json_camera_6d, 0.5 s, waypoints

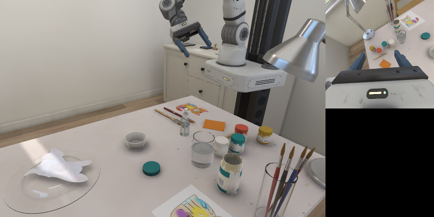R 132 -225 814, 47 82 -32, -88 44 -16, 86. Camera 473, 1 -90 -43
{"arm": {"position": [0.132, -0.225, 0.814], "rotation": [-0.008, -0.357, -0.934, -0.883, 0.441, -0.161], "gripper": 0.086}}

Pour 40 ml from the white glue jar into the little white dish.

{"arm": {"position": [0.151, -0.126, 0.743], "rotation": [0.036, -0.297, -0.954, -0.939, 0.316, -0.133], "gripper": 0.086}}
